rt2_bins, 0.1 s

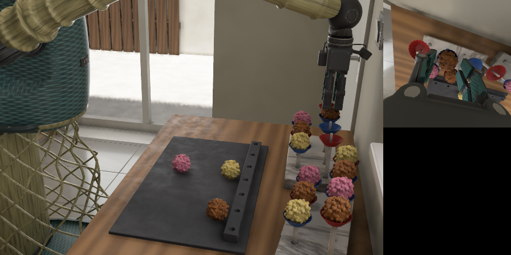R 973 -140 191, 0 1 -100, -3 -100 -1, 57. Base. Camera 842 -1386 627, -18 90 -40, 98 20 0

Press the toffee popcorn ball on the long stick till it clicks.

0 128 128 129 128 128 128 126 128 128 128
